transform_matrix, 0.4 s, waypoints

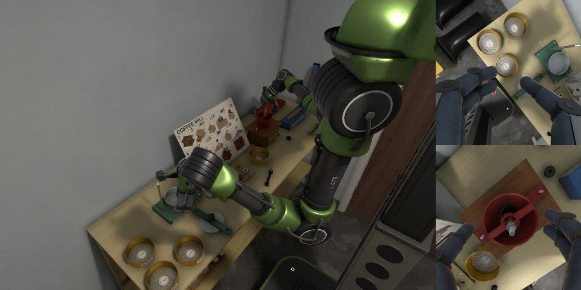R 615 -432 979, 18 -15 -97, -54 -84 2, 94, tips 0 -56 146, 12 55 147, -12 55 147. L 401 396 1157, 26 15 -95, 75 -65 10, 30, tips 0 24 146, 12 -23 147, -12 -23 147. Base. Camera -14 707 1765, 51 -59 -62, -76 -65 -1
right matrix: 0.819 -0.543 0.185 0.615 -0.524 -0.839 -0.148 -0.432 0.235 0.024 -0.972 0.979; gripper: 0.094; thumb: 0.000 -0.056 0.146; index: 0.012 0.055 0.147; middle: -0.012 0.055 0.147
left matrix: 0.606 0.752 0.259 0.401 0.745 -0.651 0.147 0.396 0.279 0.104 -0.955 1.157; gripper: 0.030; thumb: 0.000 0.024 0.146; index: 0.012 -0.023 0.147; middle: -0.012 -0.023 0.147
base: 0.000 0.000 0.000

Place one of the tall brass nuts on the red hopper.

right matrix: 0.819 -0.544 0.183 0.615 -0.524 -0.839 -0.146 -0.431 0.233 0.024 -0.972 0.996; gripper: 0.095; middle: -0.012 0.056 0.147
left matrix: 0.606 0.752 0.259 0.401 0.745 -0.651 0.146 0.396 0.278 0.104 -0.955 1.157; thumb: 0.000 0.025 0.146; index: 0.012 -0.023 0.146
